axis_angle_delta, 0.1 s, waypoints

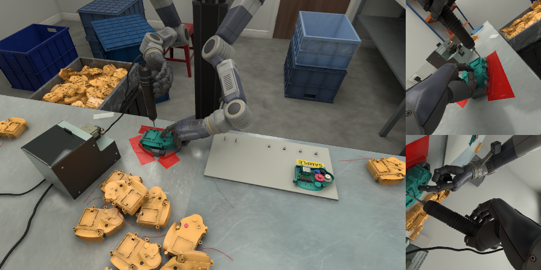R 513 -68 197, 98 -18 -8, 18 98 0, 38, tips 14 21 124, 22 74 126, 4 73 125, -12 73 121, -27 76 109. L 552 25 18, 7 -36 -93, -17 91 -37, 0, tips 32 -78 95, 29 -110 121, 5 -40 64, -10 -37 59, -22 -37 54. Base. Camera 1067 217 611, -69 -15 -71, -22 98 0

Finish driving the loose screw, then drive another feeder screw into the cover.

right position: 0.0 0.0 -0.7; rotation: 0.54 0.84 -0.04 0.1; gripper: 2.2; thumb: -0.2 1.0 -0.2; index: 0.0 -0.5 -0.1; middle: 0.0 -0.4 -0.1; ring: 0.0 -0.1 0.0; little: 0.0 0.0 0.0
left position: -0.1 0.0 -0.6; rotation: 0.97 0.22 0.08 2.3; thumb: 0.1 0.0 0.0; index: -0.1 1.3 0.4; middle: 0.0 0.0 0.1; ring: 0.0 0.0 0.0; little: 0.0 0.0 0.0
base: -0.1 0.0 0.0
